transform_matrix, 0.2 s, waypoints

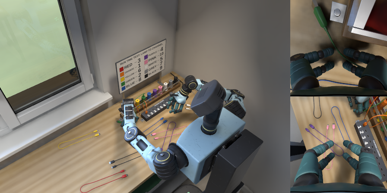R 409 -144 165, 16 47 -87, 94 -33 0, 21, tips 18 -19 131, 19 19 131, -19 18 131, -19 -19 131. L 589 61 -8, 0 1 -100, 22 -98 -1, 18, tips 19 17 109, 19 -17 109, -19 -17 109, -19 17 109. Base. Camera -286 624 1294, 56 -44 -70, -64 -77 -2
right matrix: 0.288 0.943 0.164 0.409 0.816 -0.332 0.474 -0.144 0.502 -0.003 -0.865 0.165; gripper: 0.021; thumb: 0.018 -0.019 0.131; index: 0.019 0.019 0.131; middle: -0.019 0.018 0.131; ring: -0.019 -0.019 0.131
left matrix: 0.976 0.216 0.004 0.589 0.216 -0.976 0.008 0.061 0.005 -0.007 -1.000 -0.008; gripper: 0.018; thumb: 0.019 0.017 0.109; index: 0.019 -0.017 0.109; middle: -0.019 -0.017 0.109; ring: -0.019 0.017 0.109
base: 0.000 0.000 0.000

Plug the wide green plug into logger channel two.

right matrix: 0.288 0.943 0.164 0.410 0.816 -0.332 0.473 -0.144 0.501 -0.003 -0.866 0.165; index: 0.019 0.018 0.131; middle: -0.019 0.019 0.131
left matrix: 0.976 0.217 0.002 0.589 0.217 -0.976 0.009 0.061 0.004 -0.008 -1.000 -0.011; gripper: 0.008; thumb: 0.019 0.012 0.109; index: 0.019 -0.012 0.109; middle: -0.019 -0.012 0.109; ring: -0.019 0.012 0.109
base: 0.000 0.000 0.001
